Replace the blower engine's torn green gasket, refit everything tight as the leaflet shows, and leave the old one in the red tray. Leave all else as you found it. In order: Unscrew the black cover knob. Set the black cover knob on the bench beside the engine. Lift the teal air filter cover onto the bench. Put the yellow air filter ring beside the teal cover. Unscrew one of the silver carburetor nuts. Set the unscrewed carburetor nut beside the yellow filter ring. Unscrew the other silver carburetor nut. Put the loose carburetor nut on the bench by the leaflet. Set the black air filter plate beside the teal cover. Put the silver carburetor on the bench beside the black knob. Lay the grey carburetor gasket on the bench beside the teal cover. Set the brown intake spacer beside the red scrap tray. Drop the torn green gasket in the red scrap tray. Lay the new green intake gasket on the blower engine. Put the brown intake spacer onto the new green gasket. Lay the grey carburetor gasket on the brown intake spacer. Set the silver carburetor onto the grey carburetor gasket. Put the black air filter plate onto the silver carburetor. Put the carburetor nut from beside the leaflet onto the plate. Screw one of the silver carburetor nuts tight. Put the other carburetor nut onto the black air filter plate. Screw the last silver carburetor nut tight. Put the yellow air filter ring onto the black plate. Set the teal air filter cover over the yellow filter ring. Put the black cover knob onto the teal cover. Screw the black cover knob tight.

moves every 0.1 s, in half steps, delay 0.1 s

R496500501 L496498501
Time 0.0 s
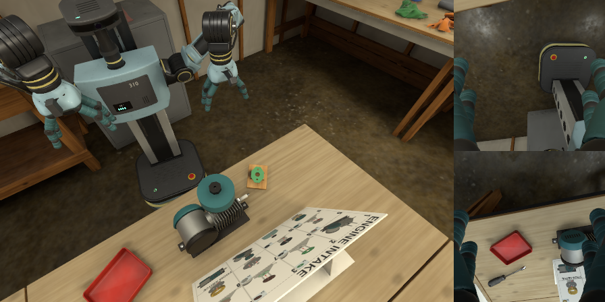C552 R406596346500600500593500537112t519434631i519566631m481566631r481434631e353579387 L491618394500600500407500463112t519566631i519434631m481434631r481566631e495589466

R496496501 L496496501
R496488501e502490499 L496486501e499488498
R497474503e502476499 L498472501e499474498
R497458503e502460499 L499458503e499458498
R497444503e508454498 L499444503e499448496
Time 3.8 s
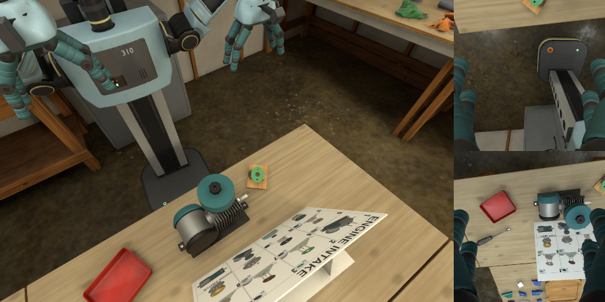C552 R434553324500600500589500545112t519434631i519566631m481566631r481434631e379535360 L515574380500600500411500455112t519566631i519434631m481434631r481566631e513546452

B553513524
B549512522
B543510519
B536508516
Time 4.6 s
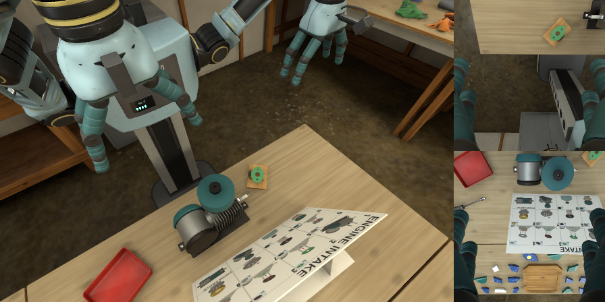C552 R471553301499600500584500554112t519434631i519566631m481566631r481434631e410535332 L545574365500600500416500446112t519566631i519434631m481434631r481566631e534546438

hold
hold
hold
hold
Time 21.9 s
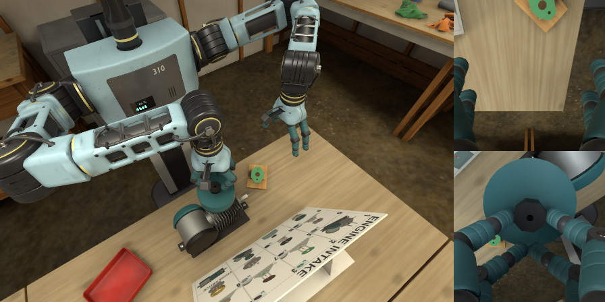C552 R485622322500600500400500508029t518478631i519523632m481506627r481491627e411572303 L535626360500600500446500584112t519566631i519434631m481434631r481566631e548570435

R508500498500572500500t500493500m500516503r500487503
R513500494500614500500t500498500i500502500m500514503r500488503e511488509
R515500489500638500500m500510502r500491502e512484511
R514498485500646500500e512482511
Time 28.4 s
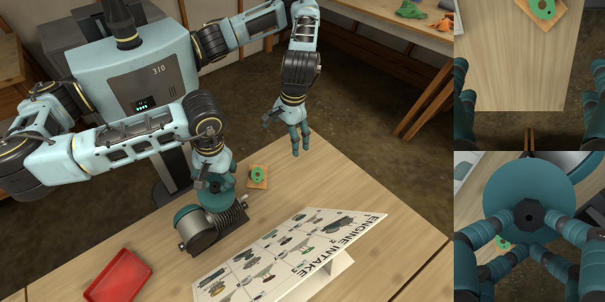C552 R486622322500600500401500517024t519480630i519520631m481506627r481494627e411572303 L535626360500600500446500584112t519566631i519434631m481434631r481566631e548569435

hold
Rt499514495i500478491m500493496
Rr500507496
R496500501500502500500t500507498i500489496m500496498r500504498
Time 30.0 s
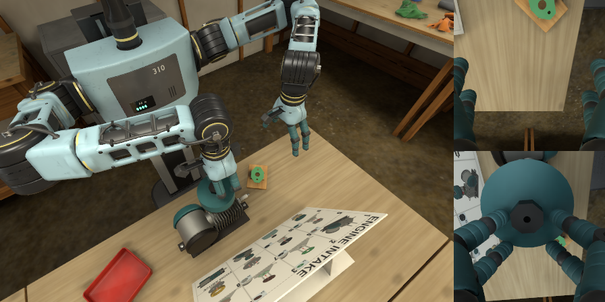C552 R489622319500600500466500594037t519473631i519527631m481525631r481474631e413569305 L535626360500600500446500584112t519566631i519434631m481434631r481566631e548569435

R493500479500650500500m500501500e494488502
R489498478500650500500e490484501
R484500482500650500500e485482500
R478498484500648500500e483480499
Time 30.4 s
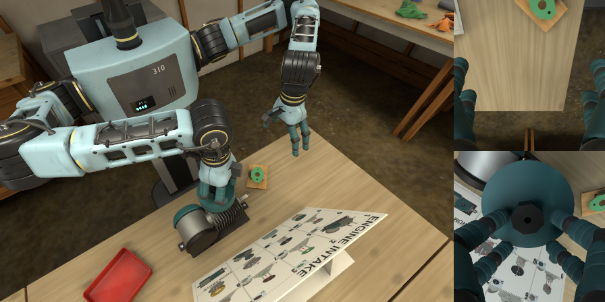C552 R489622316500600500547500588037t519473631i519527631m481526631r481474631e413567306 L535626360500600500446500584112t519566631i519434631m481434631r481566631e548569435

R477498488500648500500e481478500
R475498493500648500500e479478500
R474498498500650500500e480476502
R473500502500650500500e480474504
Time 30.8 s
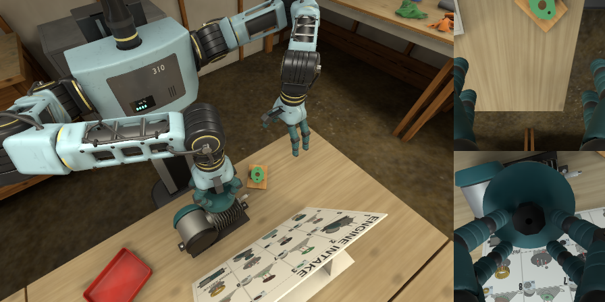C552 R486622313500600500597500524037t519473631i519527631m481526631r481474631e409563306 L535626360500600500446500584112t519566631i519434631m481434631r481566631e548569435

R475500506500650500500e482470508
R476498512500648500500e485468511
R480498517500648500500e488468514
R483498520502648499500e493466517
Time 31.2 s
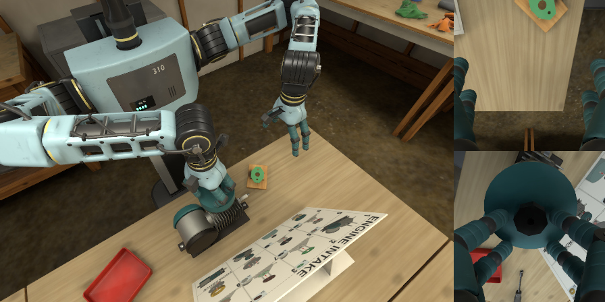C552 R482622314500600500582500443037t519473631i519527631m481526631r481474631e406558307 L535626360500600500446500584112t519566631i519434631m481434631r481566631e548569435

R488498521500650500500e497466522
R491498524500650500500e502464525
R495498525500650500500e507464529
R502498525500648500500e513464534
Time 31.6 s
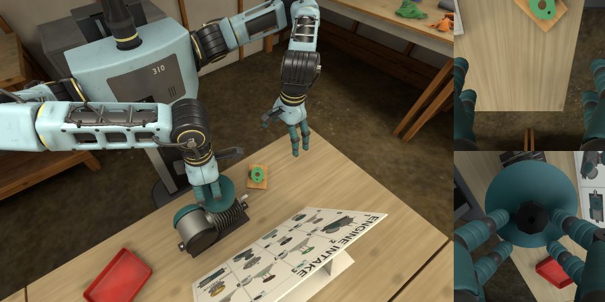C552 R480622317500600500512500401037t519473631i519527631m481526631r481474631e405552310 L535626360500600500446500584112t519566631i519434631m481434631r481566631e548569435

R507500521500648500500e518466538
R507500517500624500500e517472534
R505498509500580500500
R499498504
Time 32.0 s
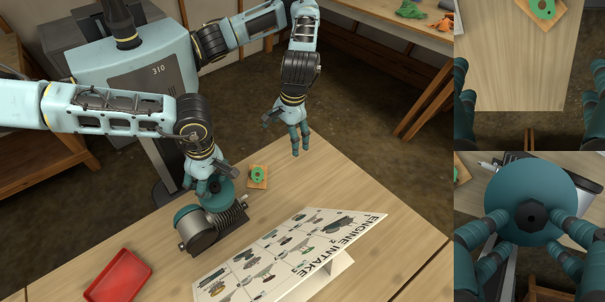C552 R481622321500600500436500423037t519473631i519527631m481526631r481474631e408546316 L535626360500600500446500584112t519566631i519434631m481434631r481566631e548569435

hold
hold
hold
Rt500504500i500495500m500496500r500504500
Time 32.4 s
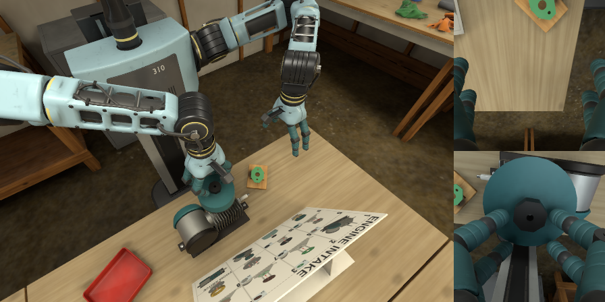C552 R482622321500600500424500435037t519473631i519527631m481526631r481474631e408545317 L535626360500600500446500584112t519566631i519434631m481434631r481566631e548569435

hold
R498500501499498498500t500504500i500495500
R497500499499490498500t500504501i500495500m500496501r500504501
R494498494499452498500t500504501i500499500m500496501r500504501
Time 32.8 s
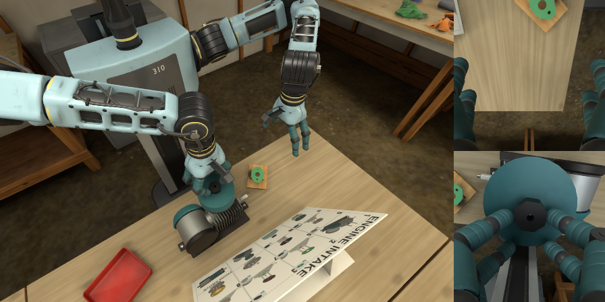C552 R482622321500600500424500435029t519478631i519523631m481523631r481477631e408545317 L535626360500600500446500584112t519566631i519434631m481434631r481566631e548569435

R490498488500408500500t500504500m500496500r500504500
R488498483500372500500t499507497i500487496m500490496r500510496e487532466
R491500478500356500500t499519491i500467484m500472486r500528486e489536466
R495500477500352500500t500528485i500455472m500462475r500538475e492536469
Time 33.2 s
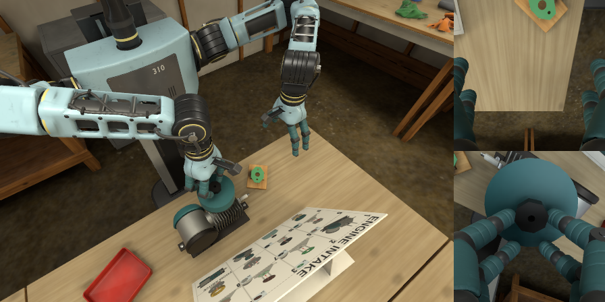C552 R481622319500600500465500406026t519481631i519523631m481515629r481485629e406548314 L535626360500600500446500584112t519566631i519434631m481434631r481566631e548569435

R499498477500352500500t500525487i500458475m500472482r500528482e497540470
R506498479499352498500t500525489i500460479m500480488r500520488e500538475
R510498480499350498500t500523490i500463481m500482490r500518490e506538479
R514498485499350498500t500521491i500464482m500483491r500517491e512536484
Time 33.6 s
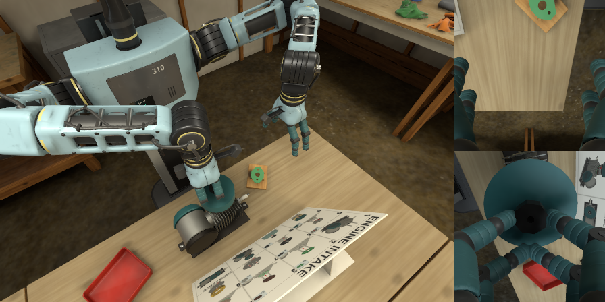C552 R481622315500600500546500411023t518482630i519521631m481505625r481495625e405554309 L535626360500600500446500584112t519566631i519434631m481434631r481566631e548569435

R517498488500350500500t501520492i500466484m500485492r500515492e517536486
R521498493500352500500t500518492i500469485m500487493r500513493e520534490
R523498499500350500500t500517494i500471488m500489495r500510495e523532495
R523498505500350500500t500516495i499473489m500492496r500508496e524530497
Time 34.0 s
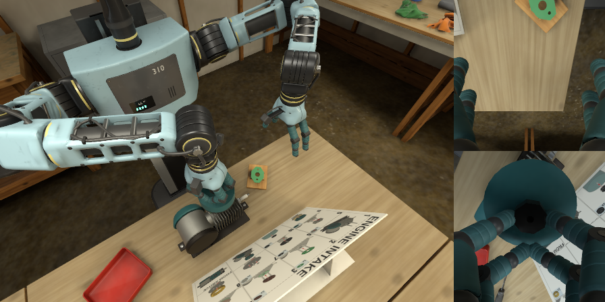C552 R484622313500600500597500476024t518481630i519521631m481506626r481495626e407560306 L535626360500600500446500584112t519566631i519434631m481434631r481566631e548569435

R524498509499350498500t500515495i499474490e525528498
R519498515500350500500i499476491m500494497r500506497e525526500
R518498517499352498500t501514495i499479492m500496498r500504498e523524501
R514498523498352501500t501512496i499481493m500498499r500502499e521522502
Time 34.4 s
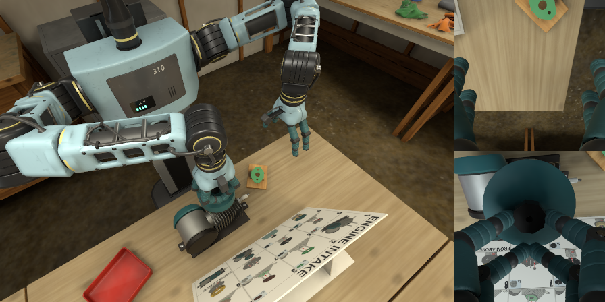C552 R487622313500600500582500557024t518480631i519521631m481506626r481494626e410564306 L535626360500600500446500584112t519566631i519434631m481434631r481566631e548569435

R510498526499350498500t501511497i499483494m500499500r500501500e517520501
R505498528500350500500t500511497i499484494e513518500
R498498528500350500500i499483494e510518499
R494498527500350500500i499484494m500499499r500501499e505518496
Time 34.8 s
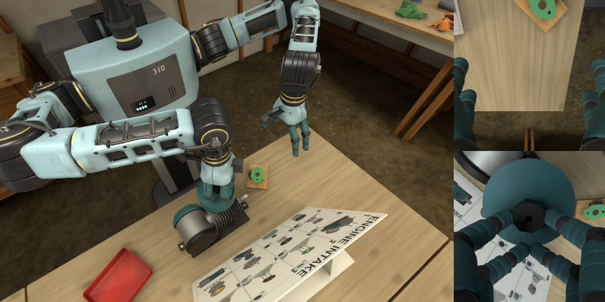C552 R490622317500600500512500599025t519479631i519520631m481507627r481493627e413567306 L535626360500600500446500584112t519566631i519434631m481434631r481566631e548569435

R490498526500350500500t500511497i499485495m500500499r500500499e501516496
R485500524500352500500t500510497i499486495m500501500r500499500e498518492
R479498521500352500500i499486495e493516492
R478498516500352500500t500512496i499483494m500498499r500502499e488516489
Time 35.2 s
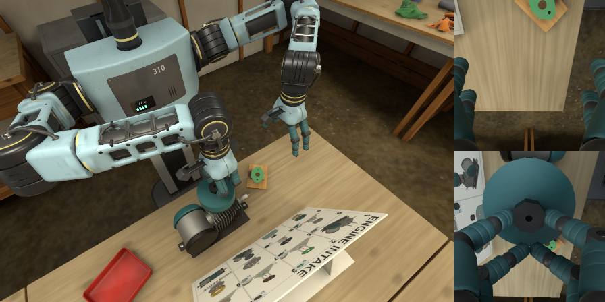C552 R488622320500600500434500575025t519479631i519520631m481508627r481492627e413570305 L535626360500600500446500584112t519566631i519434631m481434631r481566631e548569435

R476498512500358500500t500513496i499482494m500496499r500504499e488516489
R482498508500398500500t500514495i499481493m500495498r500505498e491512492
R487498504500442500500i499481493
Rt499512496i499481493m500497499r500503499
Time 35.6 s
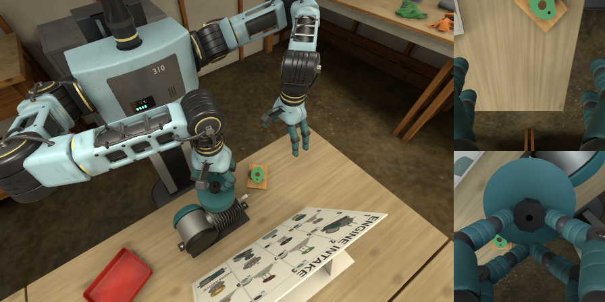C552 R486622322500600500401500513025t519480631i519521631m481507627r481494627e411572303 L535626360500600500446500584112t519566631i519434631m481434631r481566631e548569435

Ri499482493m500498499r500502499
R497498503i499483494m500499500r500501500
hold
Rt500506499i499491498m500499500r500501500
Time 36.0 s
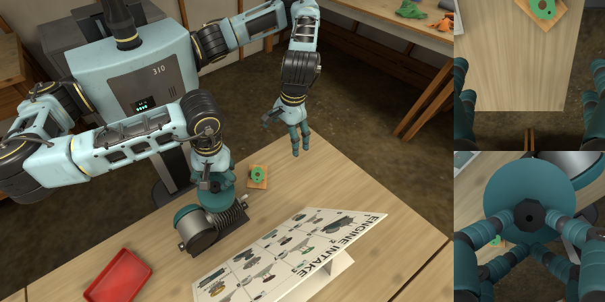C552 R485622322500600500400500507025t518480631i519521631m481507627r481493627e411573303 L535626360500600500446500584112t519566631i519434631m481434631r481566631e548569435

R497498503500502500500t501500500i500499500m500499500r500501500
Rt500498500i500502500m500502500r500498500
R497500503500504500500t500496500i500504500m500504500r500496500
R502500499500528500500t499493499i500507499m500512501r500488501
R510500497500572500500t500493500i500505500m500514503r500486503
R514500491500614500500t500498500i500502500m500513503r500487503e511488509
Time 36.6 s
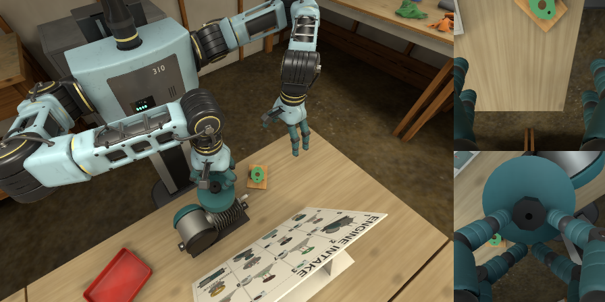C552 R485622323500600500401500511034t519475631i519525632m481511628r481489628e411573303 L535626360500600500446500584112t519566631i519434631m481434631r481566631e548569435

R515500489500638500500t500501500m500509502r500491502e512484511
R515498487500646500500m500506501r500494501e510482512
R512498484499648498500e509484510
R507498481499648498500e504486507
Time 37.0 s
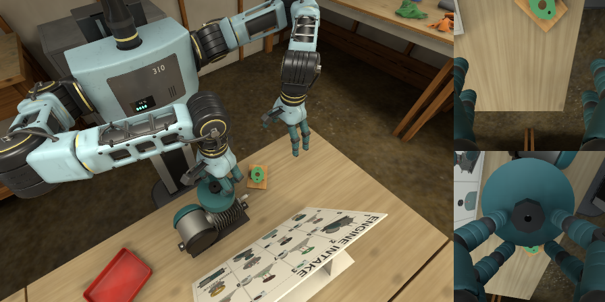C552 R488622321500600500430500572038t519473631i519527632m481524630r481476630e413571305 L535626360500600500446500584112t519566631i519434631m481434631r481566631e548569435

R503498478499648498500e499486504
R499498477500648500500e495486504
R493498477500650500500e492484502
R489498478500650500500e490484501
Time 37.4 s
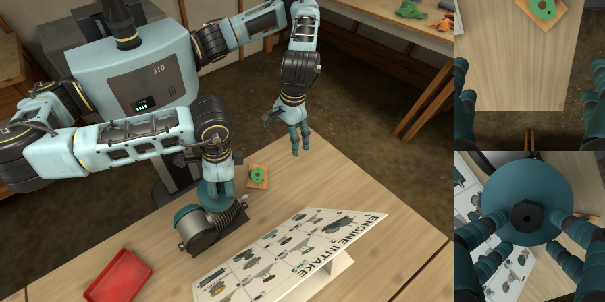C552 R489622317500600500507500600038t519473631i519527632m481526631r481474631e413568306 L535626360500600500446500584112t519566631i519434631m481434631r481566631e548569435

R483498480500650500500r500499500e485482500
R481498485500648500500e483482499
R477498488500648500500e481480500
R475500493500648500500e479478500
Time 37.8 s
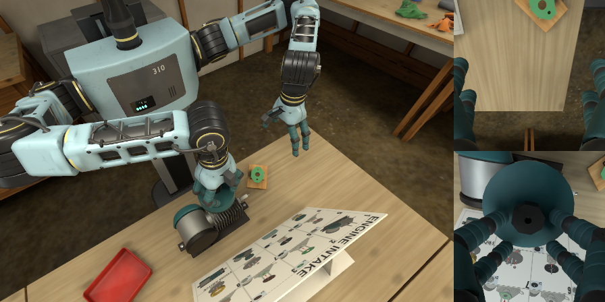C552 R488622314500600500579500561038t519473631i519527632m481526631r481474631e411565306 L535626360500600500446500584112t519566631i519434631m481434631r481566631e548569435

R474500498500650500500e478474503
R473500502502650499500e478472505
R475498508500650500500e482470508
R476498512500648500500e484470509
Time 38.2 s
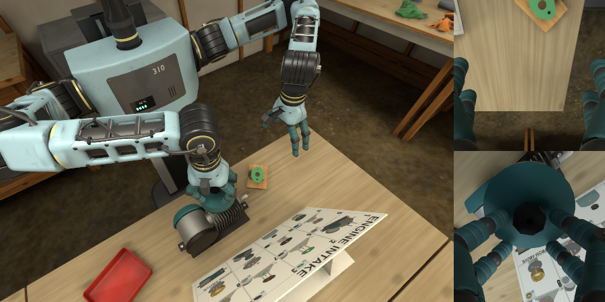C552 R484622313500600500598500481038t519473631i519527632m481526631r481474631e408561306 L535626360500600500446500584112t519566631i519434631m481434631r481566631e548569435

R478498516500648500500e487468512
R483498518500650500500e490468516
R488498521500650500500e496466520
R493498523500650500500e502466525
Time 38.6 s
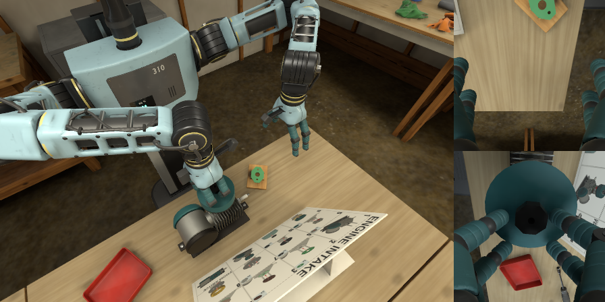C552 R481622315500600500551500414038t519473631i519527632m481526631r481474631e405555308 L535626360500600500446500584112t519566631i519434631m481434631r481566631e548569435

R497498524499648498500e507464529
R502500525500648500500e513464534
R505498523500648500500e516464537
R505498517502624499500e517472532
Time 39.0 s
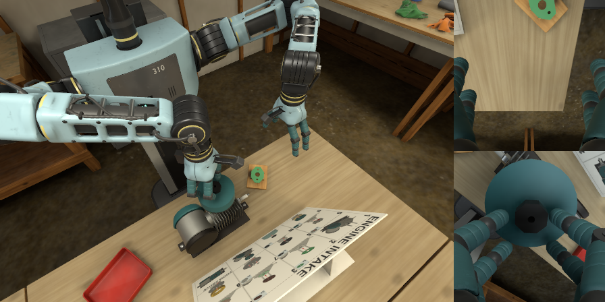C552 R481622319500600500470500405038t519473631i519527632m481526631r481474631e406549313 L535626360500600500446500584112t519566631i519434631m481434631r481566631e548569435

R506498511499580498500
hold
R498500501500512500500
R496500501
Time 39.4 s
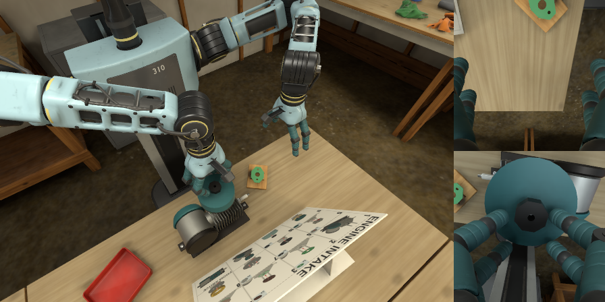C552 R482622321500600500425500434038t519473631i519527632m481526631r481474631e408545317 L535626360500600500446500584112t519566631i519434631m481434631r481566631e548569435

hold
Rt500505500i500494499m500496500r500504500
hold
R496498499500498500500t500505500i500494499
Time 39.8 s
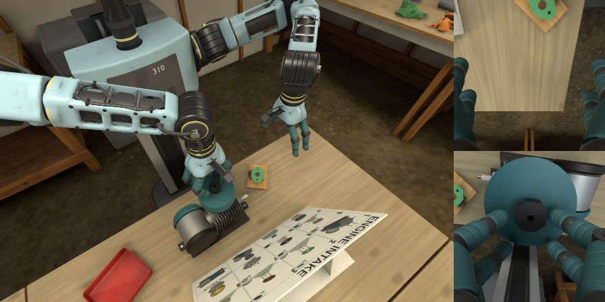C552 R482622321500600500424500435036t519474631i519526632m481525631r481474631e408545317 L535626360500600500446500584112t519566631i519434631m481434631r481566631e548569435

Rt500505500i500499500m500496500r500504500
R496498499500490500500t500504500m500496500r500504500
R494498494499452498500t500499500
R488500489499406498500t500503499i500495499m500497500r500503500
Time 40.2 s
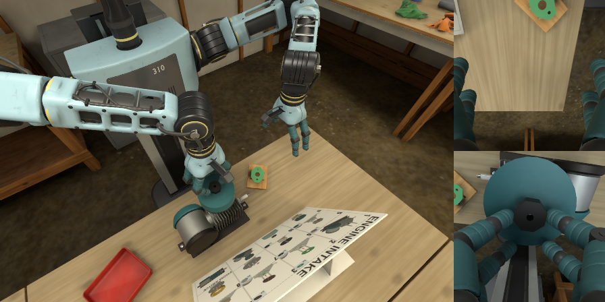C552 R482622321500600500425500434028t519479631i519523631m481521631r481479631e408546317 L535626360500600500446500584112t519566631i519434631m481434631r481566631e548569435

R488500481500372500500t500509497i500484495m500489496r500511496e485532465
R489500478500358500500t500515494i500476491m500481492r500519492e489536466
R497498476500352500500t500516494i500474489m500480491r500520491e495536470
R501498477500352500500t500517494i500474490r500514494e497540471
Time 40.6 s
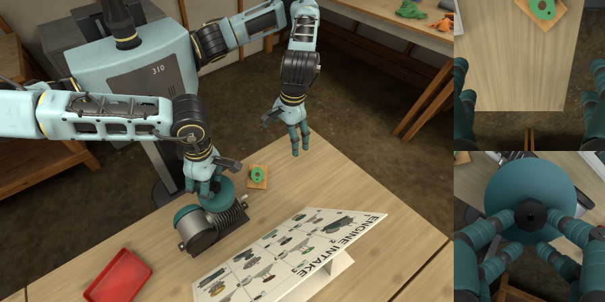C552 R480622319500600500475500403026t518480631i519522631m481511628r481489628e406550312 L534626360500600500446500584112t519566631i519434631m481434631r481566631e548569435

R508498479500350500500m500492496r500508496e503540476
R513498481500350500500i500474489e508538481
R516498484499350498500e512536484
R520498490499352498500e517536486
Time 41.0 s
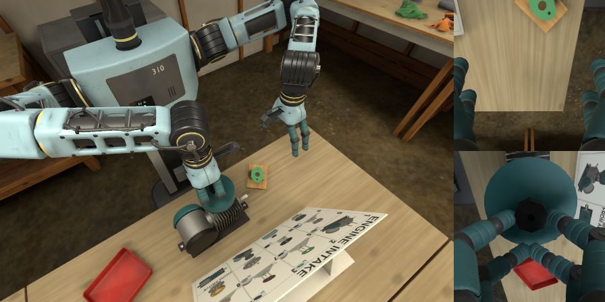C552 R480622315500600500556500417025t518481630i519522631m481506626r481494626e405556308 L534626360500600500446500584112t519566631i519434631m481434631r481566631e548569435

R523498495500352500500e520534491
R525498500500350500500e525532494
R525498507500350500500e527530498
R523498512500350500500e525528498
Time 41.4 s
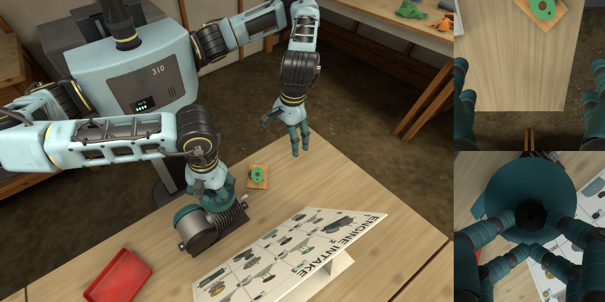C552 R484622312500600500599500486025t518480630i519522631m481506626r481494626e408561306 L534626359500600500446500584112t519566631i519434631m481434631r481566631e548569435

R520498517500350500500e523526501
R517498522500350500500e521524502
R512498525500350500500e520520502
R509498529500350500500e517520501
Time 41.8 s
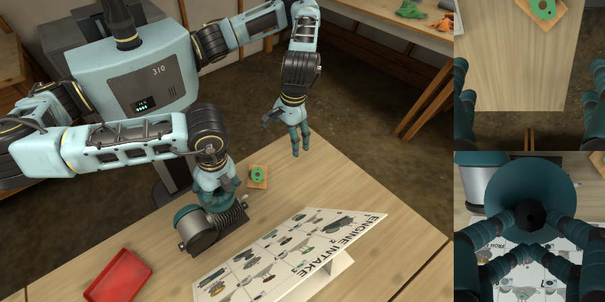C552 R488622313500600500576500565025t518480631i519522631m481506626r481494626e411565306 L535626360500600500446500584112t519566631i519434631m481434631r481566631e548569435

R503498530500350500500e513518500
R497498530502352499500e508518498
R491498530500352500500e505518496
R486498528500352500500e500518494
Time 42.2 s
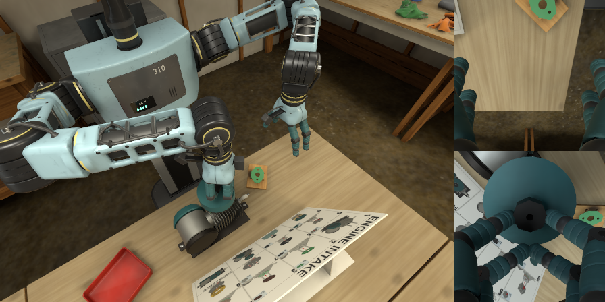C552 R490622318500600500491500600025t518480631i519521631m481506626r481494626e414569305 L535626360500600500446500584112t519566631i519434631m481434631r481566631e548569435

R483498524500350500500e498518492
R477498520500350500500e493514492
R476498516500350500500e491516490
R474500510500358500500e488516489
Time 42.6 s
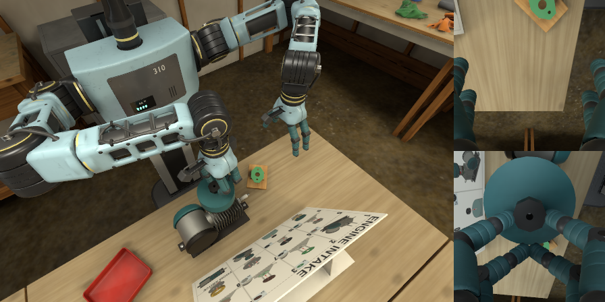C552 R488622321500600500426501568025t518480631i519521631m481506626r481494626e413571304 L535626360500600500446500584112t519566631i519434631m481434631r481566631e548569435

R479500507501398502500
R486500502501444502500
hold
hold
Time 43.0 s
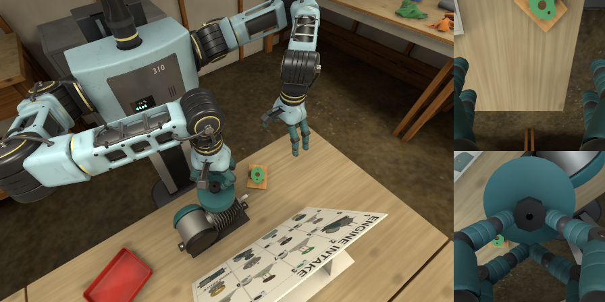C552 R485622322500600500401500510025t518480631i519521631m481506626r481494626e411573303 L535626360500600500446500584112t519566631i519434631m481434631r481566631e548569435

hold
Rt500516495i499478492m500494498r500506498
R496496501t500517494i499475490m500492497r500508497
R496492501i499475490m500492496
R496490501i499476490r500508496
Rt501514495i499480493m500496498r500504498
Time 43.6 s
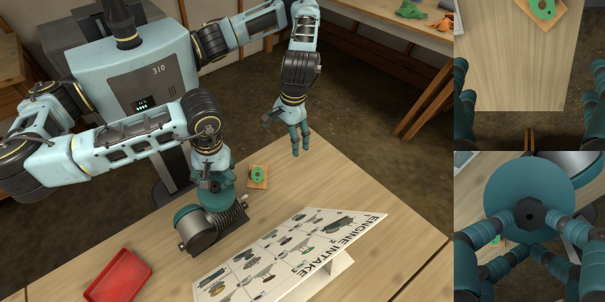C552 R485621322500600500400500508025t518480631i519521631m481506626r481494626e411573303 L535626360500600500446500584112t519566631i519434631m481434631r481566631e548569435

Rt501509497i499487496m500503501r500497501
Rt500508498i499490497m500505502r500495502
Ri499489497
Ri499487496m500502501r500498501
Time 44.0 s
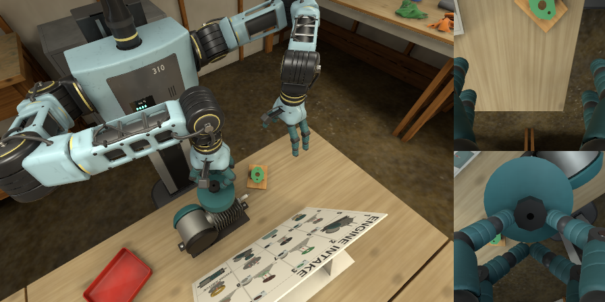C552 R485620322500600500400500508026t519480631i519522631m481508627r481492627e411572303 L535626360500600500446500584112t519566631i519434631m481434631r481566631e548569435

R496496501i499487496
R496490499
R496482499
R498476501
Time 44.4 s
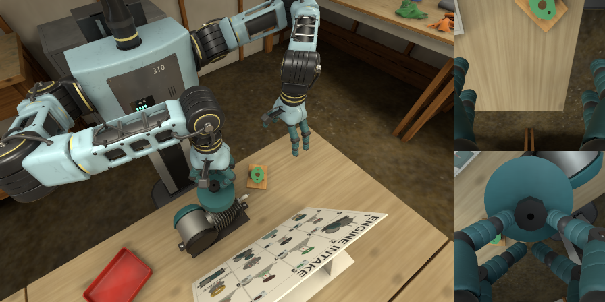C552 R485620322500600500400500508026t518480631i519522631m481510628r481490628e411572303 L535626360500600500446500584112t519566631i519434631m481434631r481566631e548569435

R498476501
R498482501
hold
hold
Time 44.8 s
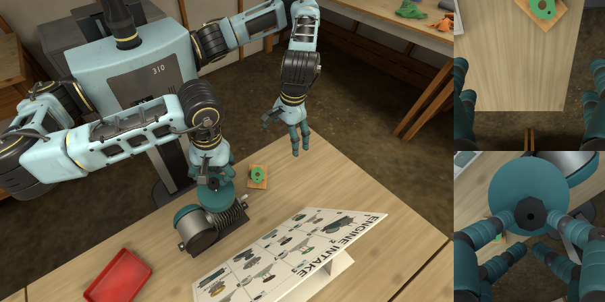C552 R485617322500600500400500508026t518480631i519522631m481510628r481490628e411571304 L535626360500600500446500584112t519566631i519434631m481434631r481566631e548569435

R496498501
R496498501
hold
R496498499499506498500
R492498496499516498500
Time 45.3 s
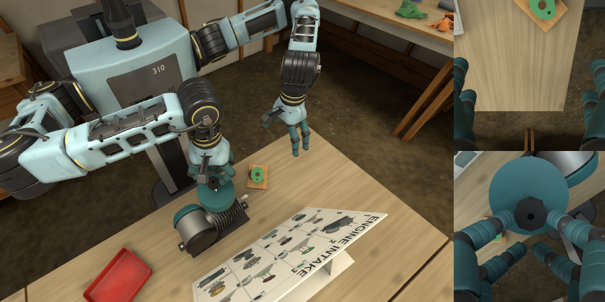C552 R485616322500600500400500508026t518480631i519522631m481510628r481490628e411571304 L535626360500600500446500584112t519566631i519434631m481434631r481566631e548569435

R488498487499534498500
R481496481500558500500i499487496e479492494
R474496472500580500500i499487496e472488492
R469498468500598500500t500510497i499484495m500497499r500502499e468488491
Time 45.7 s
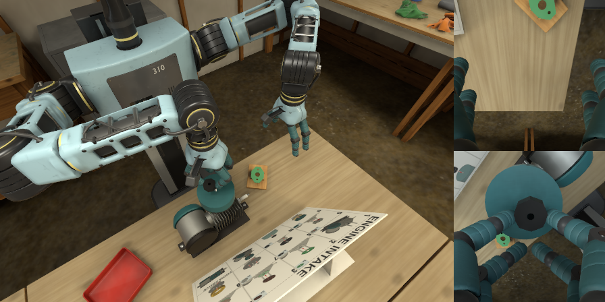C552 R484616320501600500404501529026t518480631i519522631m481510628r481490628e410570303 L535626360500600500446500584112t519566631i519434631m481434631r481566631e548569435

R466500465500608500500t500511497i499482494m500495498r500505498e461490489
R463502463500612500500t500513496i499479493m500493497r500507497e461492489
R463504463500614500500t500513495i499478492m500493497r500507497e463492491
R465506463502614499500i499478491e463494491
